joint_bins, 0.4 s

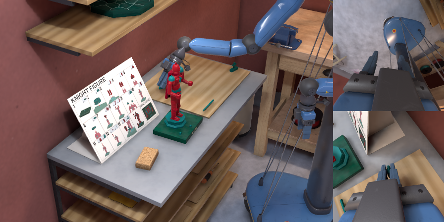R joints 4 27 69 26 -66 -43, 713 -173 948, 52 36 -77, 57 -82 0, 12. L joints 1 -49 144 0 -98 -1, 134 216 931, -7 0 -100, 0 -100 0, 58. Torso joints 765. Base. Camera 847 1809 2170, -7 -82 -57, -100 8 1

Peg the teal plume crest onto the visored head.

115 128 187 84 89 212 1 128 128 128 128 128 128 158 128 128 128 128
